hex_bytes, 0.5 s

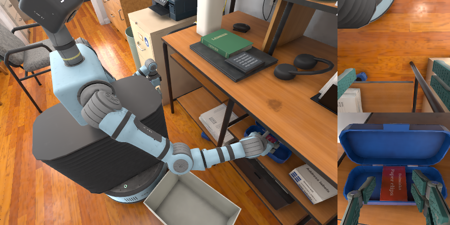R 364 678 380, 61 65 46, 61 0 -80, 64. L -160 797 856, 0 100 0, -48 0 88, 120. Camera 1247, -7 76 64, 100 10 0

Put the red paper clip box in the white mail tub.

7B880E96D80080080060E800800800800800800000
